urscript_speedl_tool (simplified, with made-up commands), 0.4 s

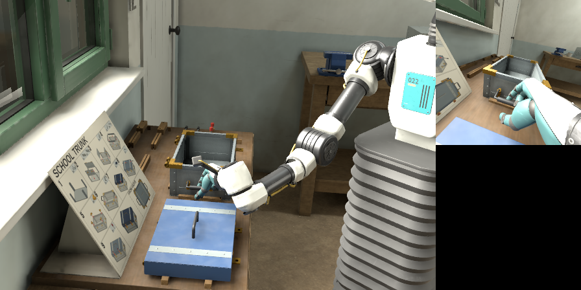R -25 686 1307, -46 83 30, 9 -29 95, 16, tips 15 26 125, 15 70 126, 6 44 75, -10 40 66, -22 39 59. Base. Camera 765, 2 38 92, 100 -4 0

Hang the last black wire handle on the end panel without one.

speedl(in_tool([-0.001, 0.013, -0.001, 0.00, 0.00, 0.00]), a=5)
rq_move(255)
set_thumb([0.000, 0.000, 0.000])
set_index([0.003, -0.009, -0.004])
set_middle([0.000, 0.000, 0.000])
set_ring([0.000, 0.000, 0.000])
set_little([0.000, 0.000, 0.000])
set_base([0.000, 0.000, 0.000])
